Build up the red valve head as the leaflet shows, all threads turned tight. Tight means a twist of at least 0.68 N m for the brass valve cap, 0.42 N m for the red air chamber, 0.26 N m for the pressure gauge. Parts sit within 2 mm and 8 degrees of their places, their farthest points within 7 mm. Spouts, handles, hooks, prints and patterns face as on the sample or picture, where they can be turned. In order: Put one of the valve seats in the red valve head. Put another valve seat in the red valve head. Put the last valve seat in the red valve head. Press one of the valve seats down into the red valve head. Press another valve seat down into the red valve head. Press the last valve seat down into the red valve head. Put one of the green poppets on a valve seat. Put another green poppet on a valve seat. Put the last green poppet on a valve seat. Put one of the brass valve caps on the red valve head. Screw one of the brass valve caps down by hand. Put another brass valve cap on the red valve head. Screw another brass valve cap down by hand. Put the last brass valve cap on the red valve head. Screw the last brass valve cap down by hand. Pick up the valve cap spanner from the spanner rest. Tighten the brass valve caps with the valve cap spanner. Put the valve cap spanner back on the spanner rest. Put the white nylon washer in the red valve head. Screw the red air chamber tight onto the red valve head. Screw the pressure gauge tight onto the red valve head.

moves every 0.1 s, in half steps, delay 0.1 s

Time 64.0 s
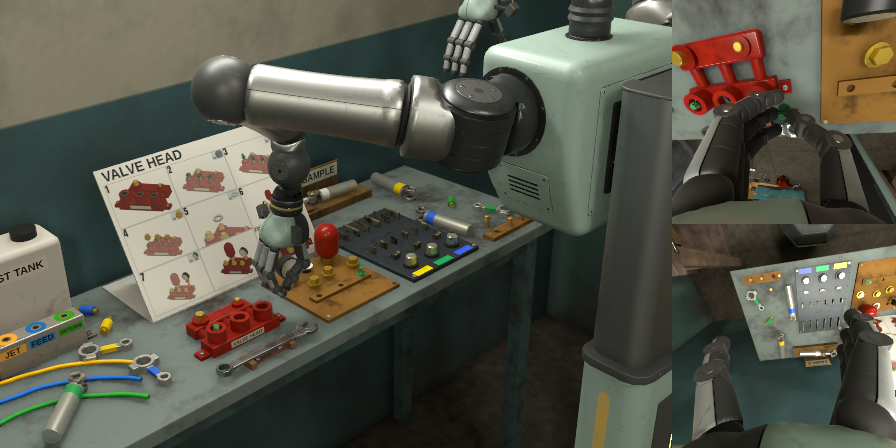C526 R566620689500600499423500436126t500425645i523574647m500574647r477574647e639540670 L458700594491599494586511550007t500511644i523491645m500486647r477492645e454590538

L428486445e499512430
L447498458e501510456
L468508476
L487508489
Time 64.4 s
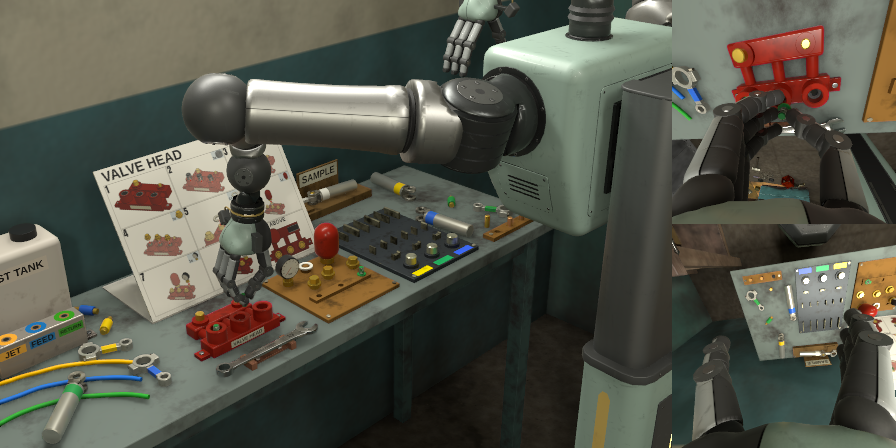C526 R566620688500600500423500436126t500425645i523574647m500574647r477574647e639540670 L446699586491599495586510550007t500511644i523491645m500486647r477492645e454592526

hold
hold
L504498500
hold
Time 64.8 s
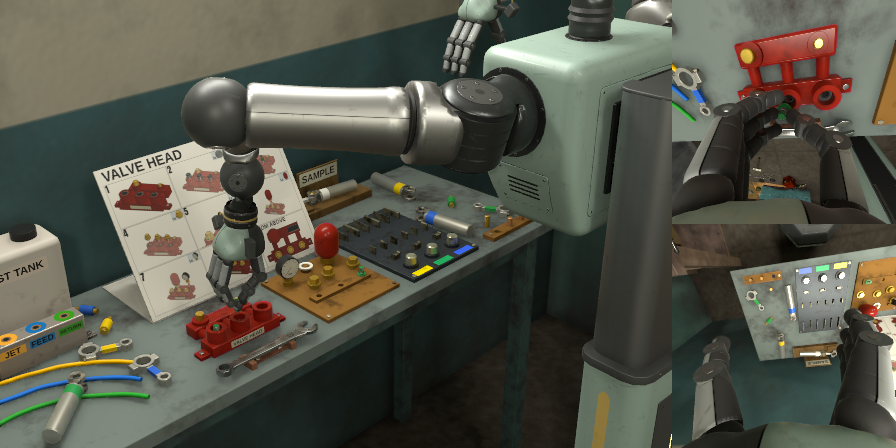C526 R566620689500600499423500436126t500425645i523574647m500574647r477574647e639540670 L445700585491599494586511550007t500511644i523491645m500486647r477492645e454593526

hold
L504498500
Lm500510496
L504498500
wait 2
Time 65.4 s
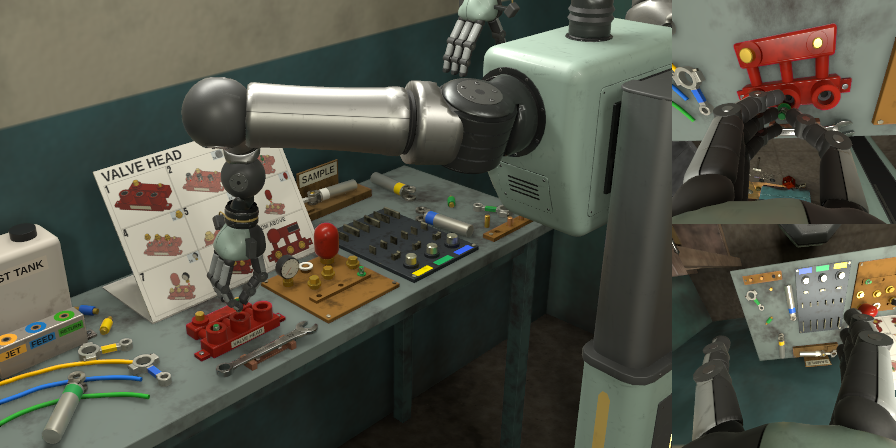C526 R566620689500600499423500436126t500425645i523574647m500574647r477574647e639540670 L446700585491599494586511550006t500511644i523491645m500487647r477492645e454593526

L502508500
L502516502
L502516502
L502514500t500496499m500508497
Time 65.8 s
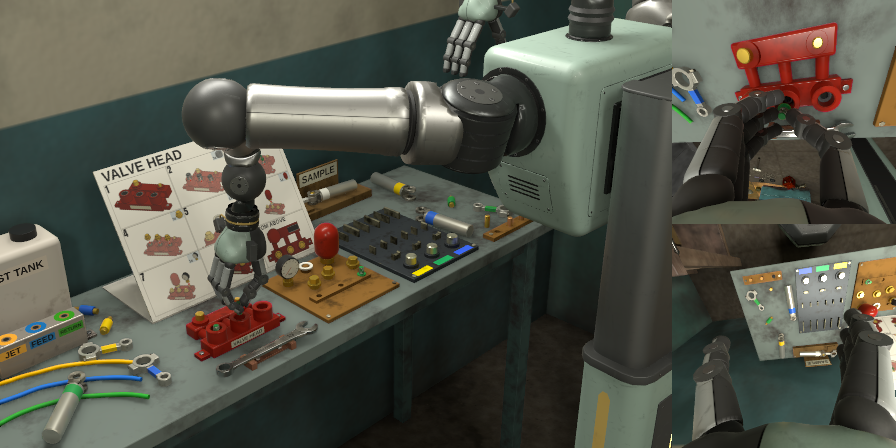C526 R566620689500600499423500436126t500425645i523574647m500574647r477574647e639540670 L446703585491599494586511550006t500511644i523491645m500487647r477492645e454594527

L502514498t500499500m500503499
L502512498t500501500m500499500e498514504
L502508500i500499500r500499500e498516502
Lt500501499i500498500m500499500r500498500e498514502
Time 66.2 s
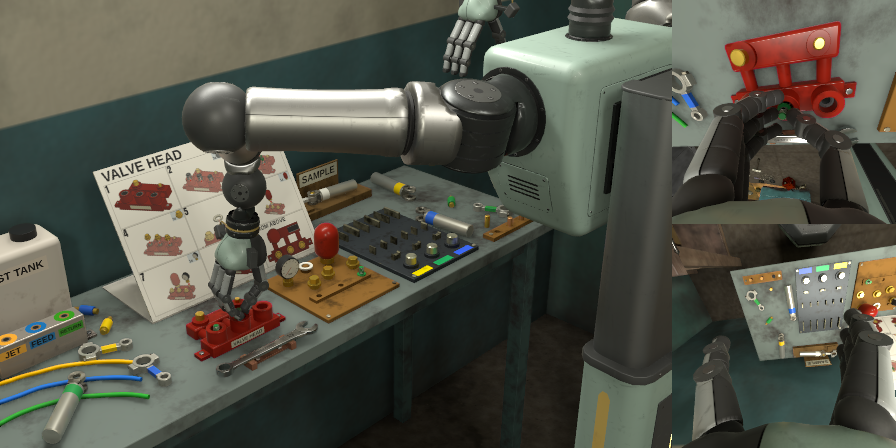C526 R566620689500600499423500436126t500425645i523574647m500574647r477574647e639539671 L446705585491599494586511550009t500512645i523491645m500486647r477492645e453596527

Re494500500 Lm500499500
L502500500t500504500i500496500m500497500r500496500
Lt500507501i500494501m500495500r500493501
Lt500509501m500496499r500493501
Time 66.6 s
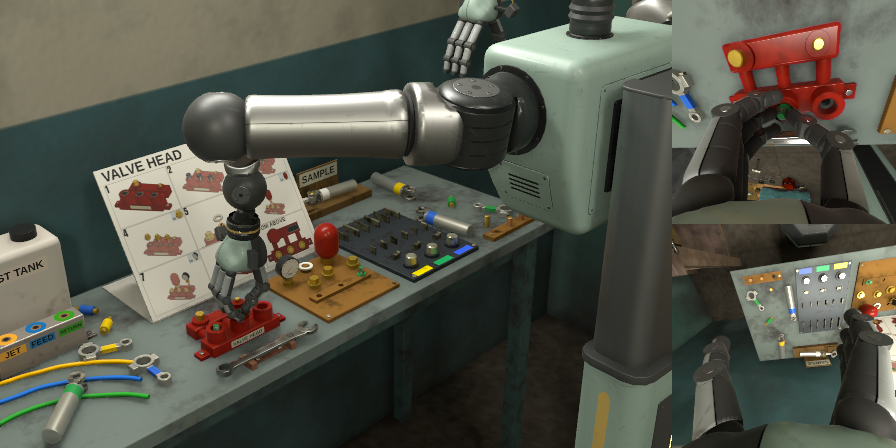C526 R566620689500600499423500436126t500425645i523574647m500574647r477574647e639539670 L446706585491599494586511550012t500513644i523488645m500483647r477489645e453598527

Lt500509501i500496501m500499499
Lt500509501
Lt500506501i500498500m500501500r500498500
L502492500t500500501
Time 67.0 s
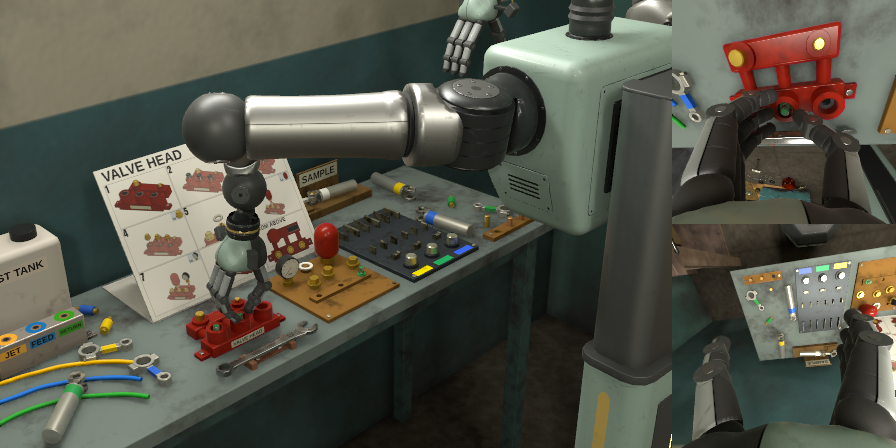C526 R566620689500600499423500436126t500425645i523574647m500574647r477574647e639539670 L446706585490599494586511550023t500522645i523483646m500481647r477483646e453598527

L504484500t500498500i500499500
L513476507t500497500e501484510
L527474520
L551482543
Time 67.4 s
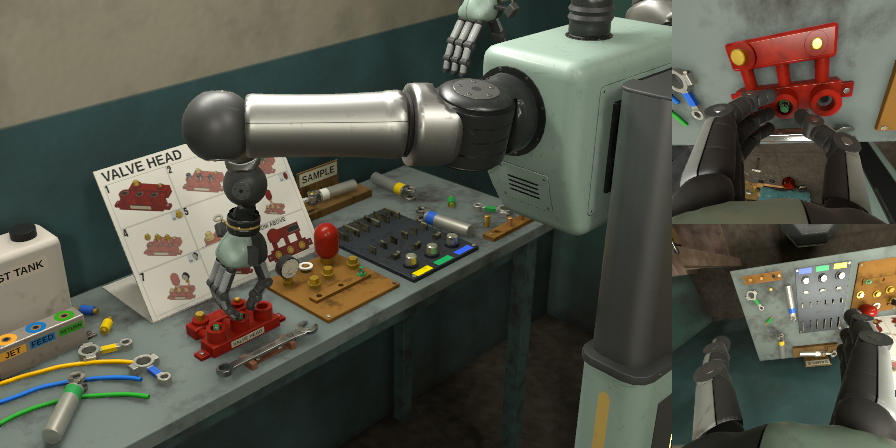C526 R566620689500600499423500436126t500425645i523574647m500574647r477574647e639540670 L447703587490599494586511550021t500521645i523482646m500482647r477482646e453596528

L568494561
L581500569
L581500571
L583500570
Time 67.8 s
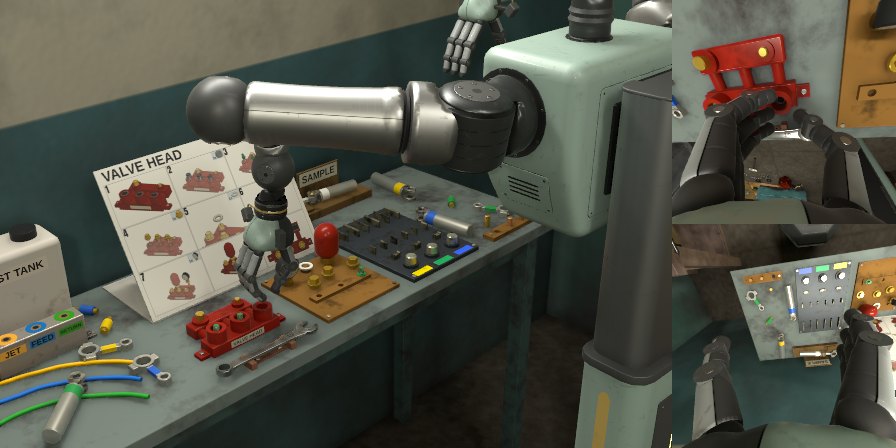C526 R566620689500600499423500436126t500425645i523574647m500574647r477574647e639540670 L461701599490599494586512550020t500520645i523482646m500482647r477482646e454596545

L583500570e519500599
L583500566500498500500
L583500568
L583502568e537498594
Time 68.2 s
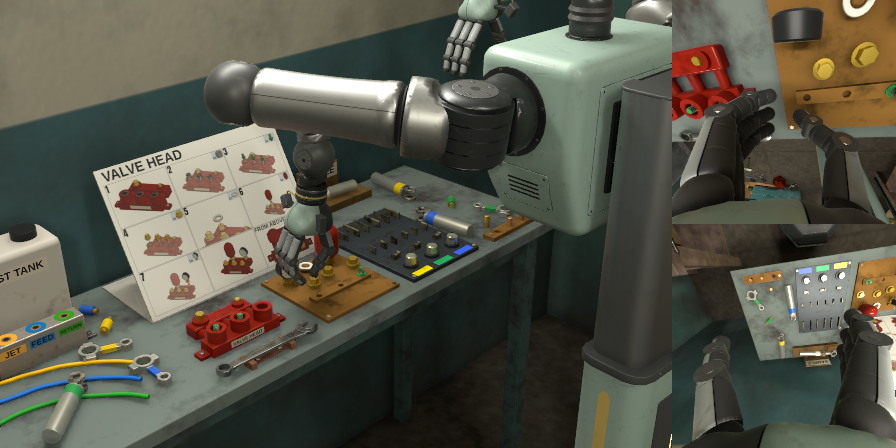C526 R566620689500600500423500436126t500425645i523574647m500574647r477574647e639540670 L479701615490599493585512551020t500520645i523482646m500482647r477482646e459596566

L581500569502500498500e547486595
L579498567e550492589
L574502561
L555512544
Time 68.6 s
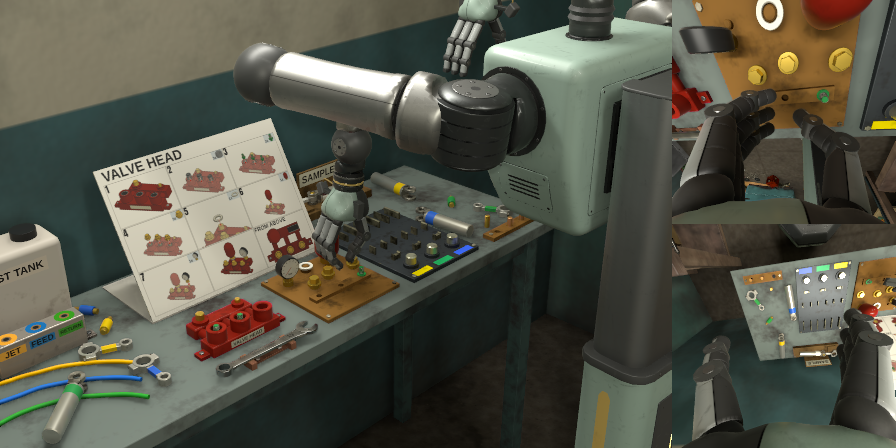C526 R567620689500600499423500436126t500425645i523574647m500574647r477574647e639539670 L496702630490599493585512551020t500520645i523482646m500482647r477482646e469595585

L530520526
L511514509
hold
L500498496
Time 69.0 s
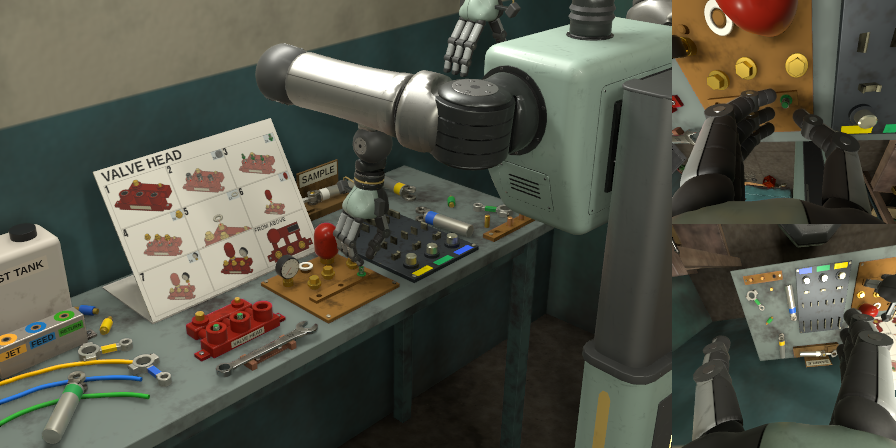C526 R567620689500600499423500436126t500425645i523574647m500574647r477574647e639539670 L501705636490599493585512551020t500520645i523482646m500482647r477482646e472598589

L500498496500500500500
L500502498
L500514498
L498526496
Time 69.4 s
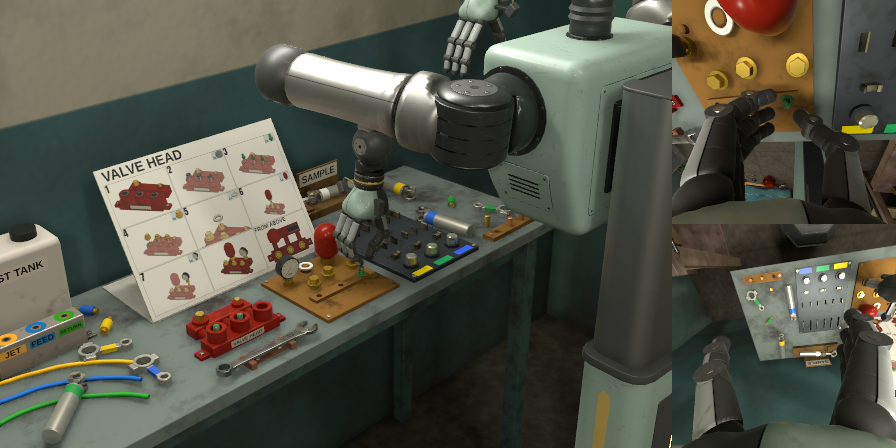C526 R567620689500600499423500436126t500425645i523574647m500574647r477574647e639539670 L501706635490599493585512551020t500520645i523482646m500482647r477482646e472599589

L498528496
L500524496t500498500i500501500m500502500r500501500
L500514496t500495500i500504500m500505500r500504500
L500504498m500505500
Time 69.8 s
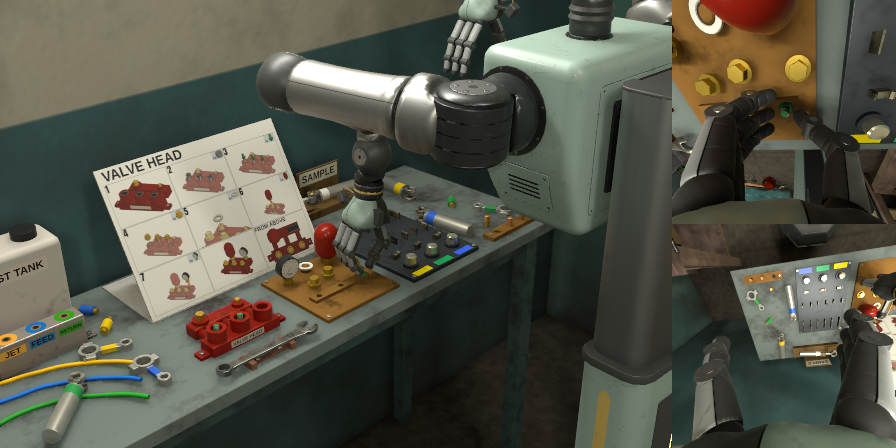C526 R566620689500600499423500436126t500425645i523574647m500574647r477574647e639539670 L501711635490599493585512551019t500519645i523483646m500482647r477482646e473602590

Lt500495500i500504500m500505500r500504500
Lt500495500i500504500m500505500r500504500
Li500504500m500504500r500504500
Lt500499500i500499500m500501500r500499500
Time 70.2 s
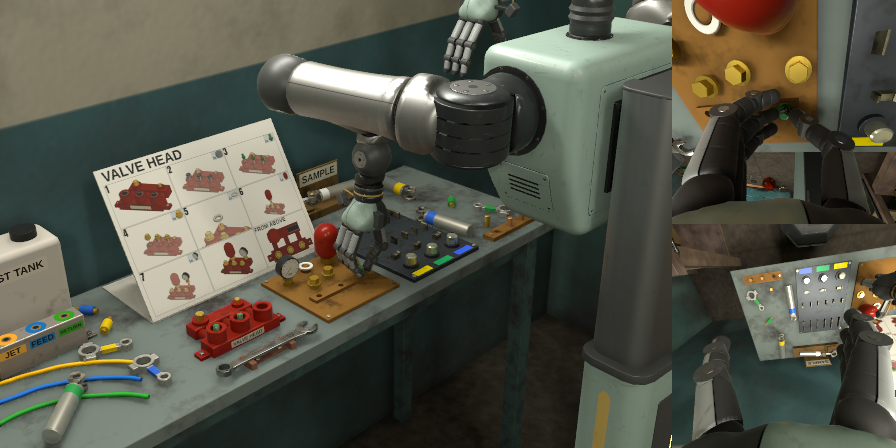C526 R567620689500600499423500436126t500425645i523574647m500574647r477574647e639539670 L501712635490599493585512551008t500514645i523488646m500487647r477488646e473602590

Lt500497499i500499500m500502499r500500499
Lt500494497i500501499m500504498r500501499
Lt500492496i500503499m500505497r500503499
hold
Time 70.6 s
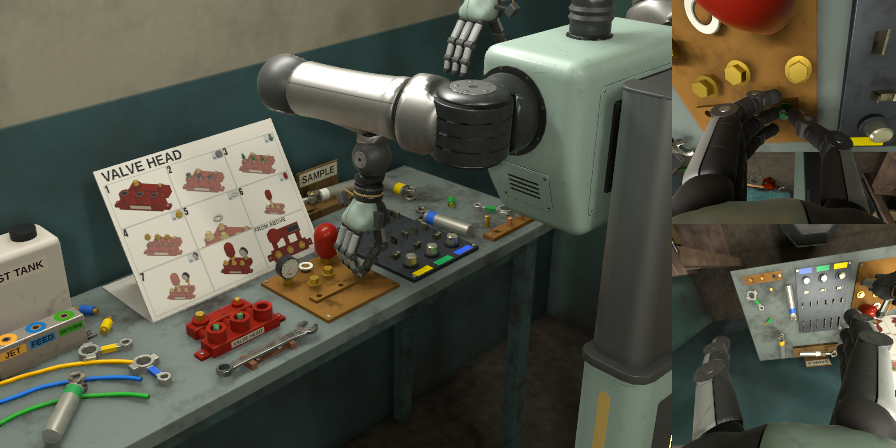C526 R567620689500600499423500436126t500425645i523574647m500574647r477574647e639539670 L501712635490599493585512551007t500512644i523489646m500487647r477489645e473602590

Lm500507498r500503500
Lt500495498i500502500
L500500496m500508498r500501500
hold
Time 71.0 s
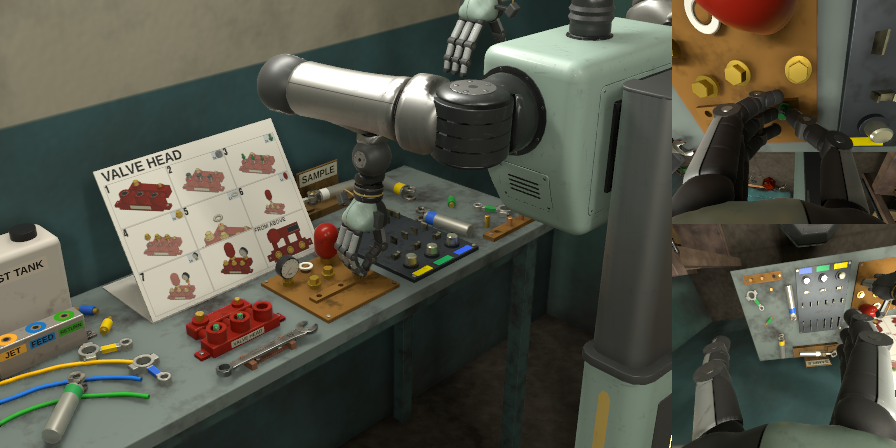C526 R567620689500600499423500436126t500425645i523574647m500574647r477574647e639539670 L501712635490599493585512551007t500511644i523491645m500487647r477491645e473602590

L500498496
hold
hold
hold
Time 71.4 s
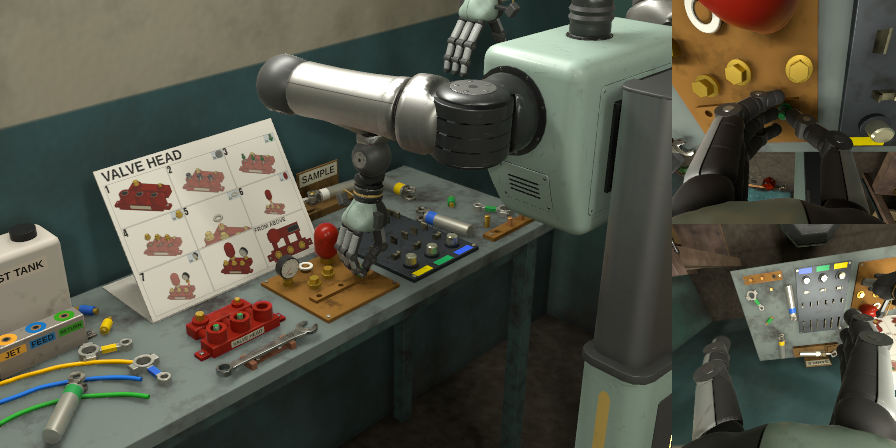C526 R567620689500600499423500436126t500425645i523574647m500574647r477574647e639539670 L501712635490599493585512551007t500511644i523491645m500487647r477491645e473602590

L500492498
L498482496
L491474489m500509497
L479470479
L455474459
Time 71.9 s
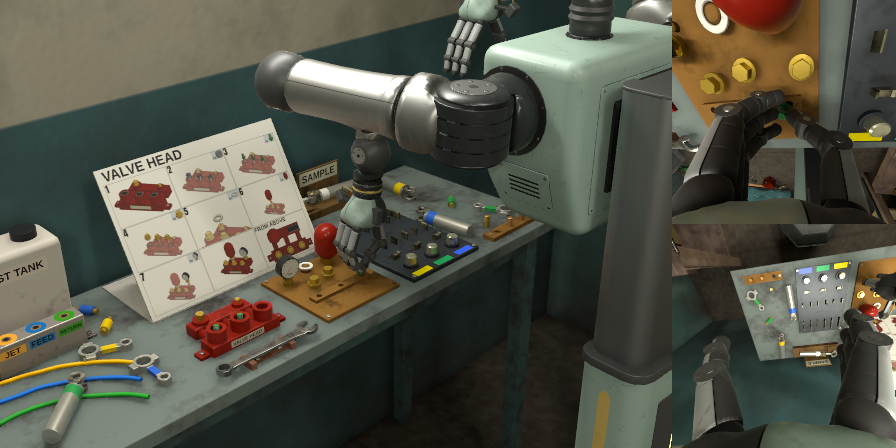C526 R567620689500600499423499436126t500425645i523574647m500574647r477574647e639539670 L500708634490599493585512551007t500511644i523491645m500487647r477491645e470599587

L434480440
L421484431
L419484429
L421484429e466478418
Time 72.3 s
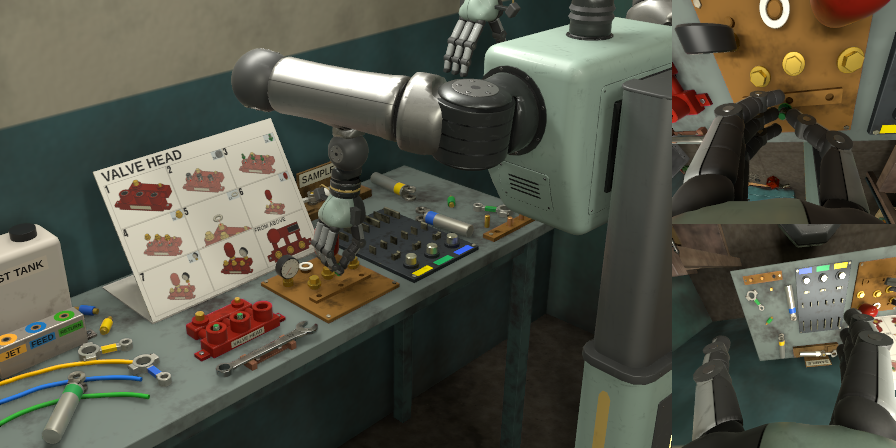C526 R566620689500600499423499436126t500425645i523574647m500574647r477574647e640540670 L485704621491599494585511551007t500511644i523491645m500487647r477491645e461595570

L423484429
L423482431
L423482429
L423482431498500502500
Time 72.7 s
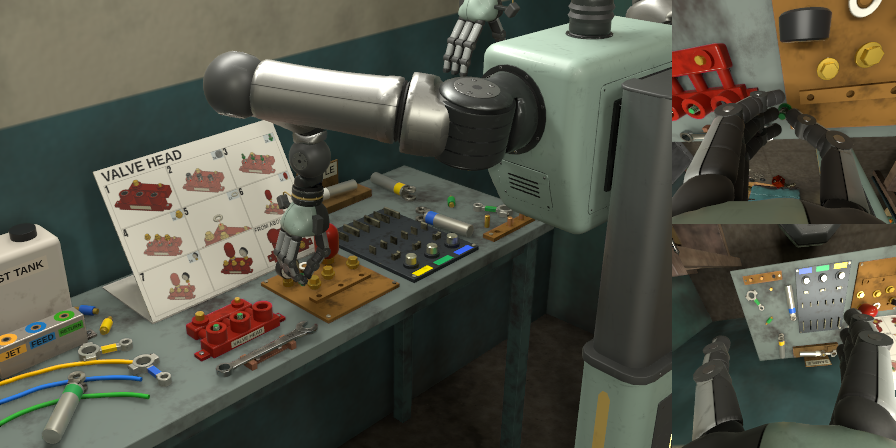C526 R566620689500600499423500436126t500425645i523574647m500574647r477574647e639539671 L469700607491599494585511551007t500511644i523491645m500487647r477491645e455591550

L427486435
L447498452
L470508472
L489508489
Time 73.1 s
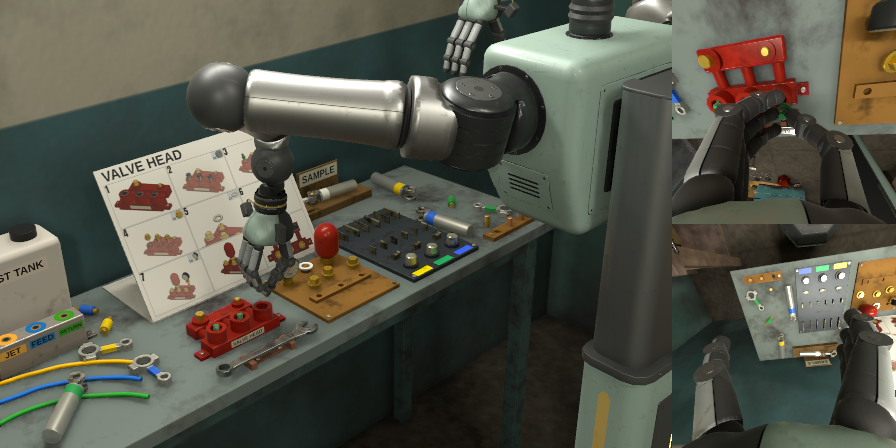C526 R566620689500600500423500436126t500425645i523574647m500574647r477574647e639539671 L455699594491599494585511551007t500511644i523491645m500487647r477491645e453592537

L498502496
hold
Lt500496499m500510496
hold
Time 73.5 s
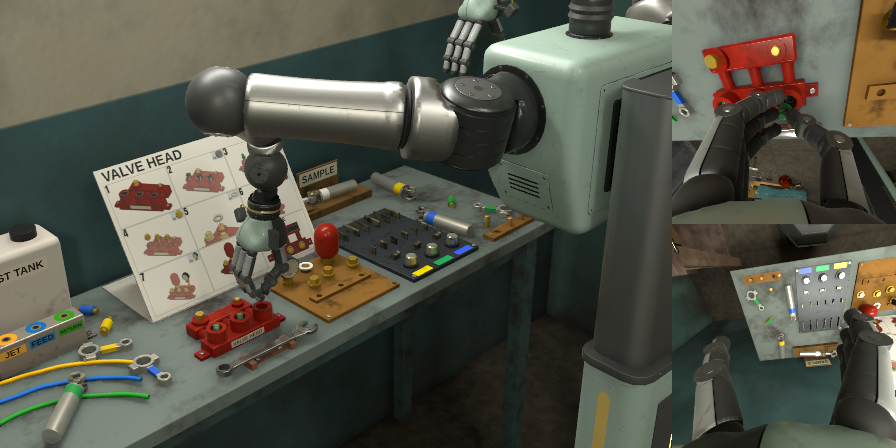C526 R566620689500600499423500436126t500425645i523574647m500574647r477574647e639539671 L454700594490599493585512551007t500512644i523491645m500487647r477491645e453592536

hold
L504498502
hold
Lt500494498r500501500
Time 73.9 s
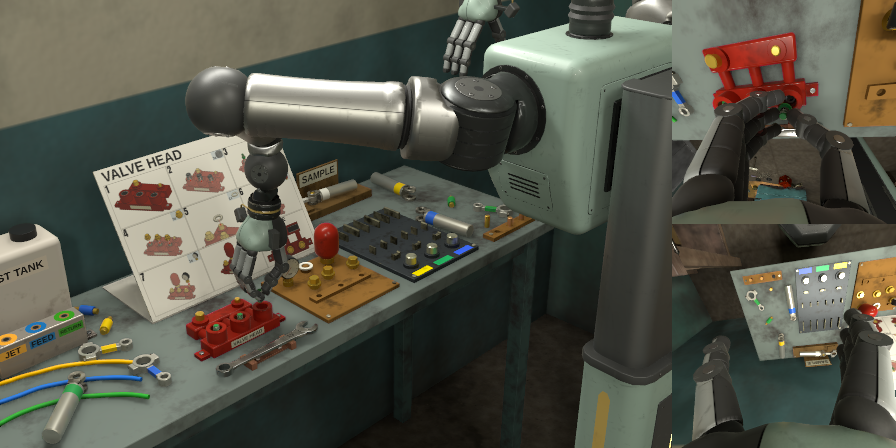C526 R566620689500600499423500436126t500425645i523574647m500574647r477574647e639539671 L455700594490599493585512551007t500512645i523491645m500488647r477491645e453592537

hold
hold
L504506500502500500500
L506514500
L504516500
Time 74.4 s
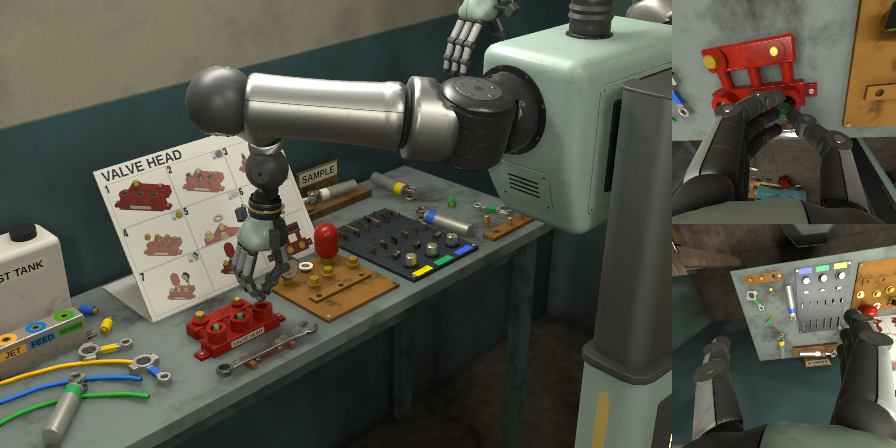C526 R566620689500600499423500436126t500425645i523574647m500574647r477574647e639539671 L455701594490599494585511551006t500512645i523491645m500488647r477492645e453593537

L502514500t500495499m500507498
L502512500t500498499m500502499
L502512500t500501500m500499500
L502508498i500499500r500499500
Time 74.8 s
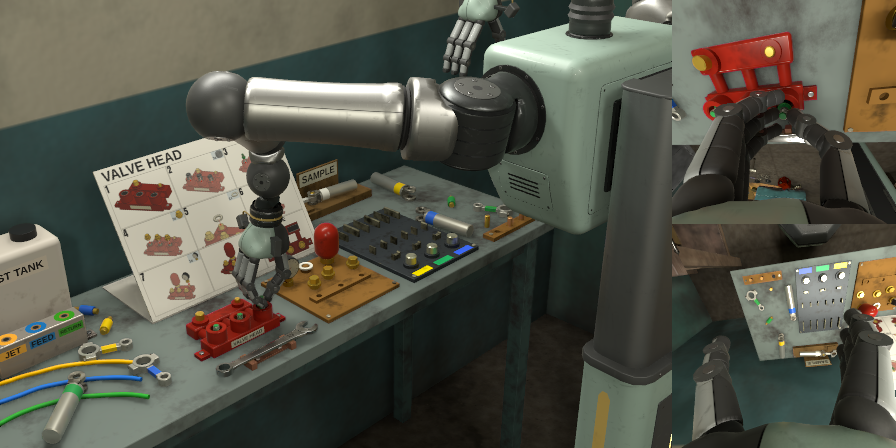C526 R566620689500600499423500436126t500425645i523574647m500574647r477574647e639539671 L455705594490599494585511551008t500513645i523491645m500487647r477492645e453594538

Lt500501500i500498500r500498500
L502500498t500502500m500499500
Lt500504500i500496500m500497500r500496500
Lt500507500i500494500m500495499r500493500
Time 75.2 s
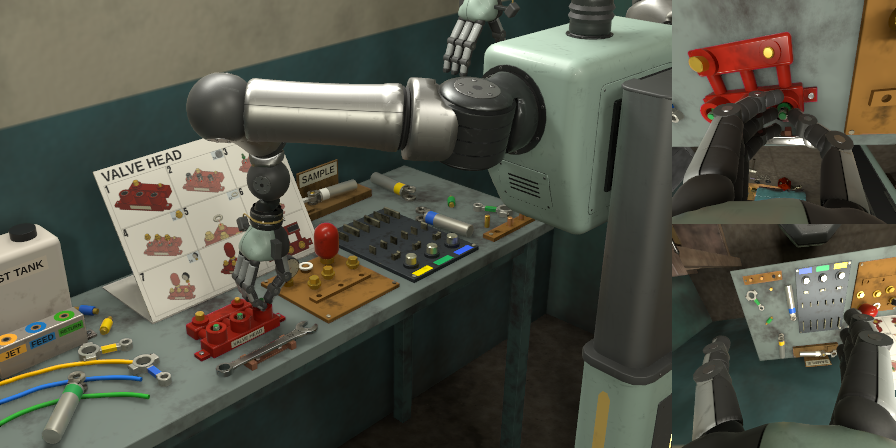C526 R566620689500600499423500436126t500425645i523574647m500574647r477574647e639539671 L455705594490599494585511551010t500513644i523490645m500485647r477490645e453595538

Lt500508500i500494501r500493501
Lt500509501i500495501m500498500
Lt500508501r500497501
L502498500t500503501
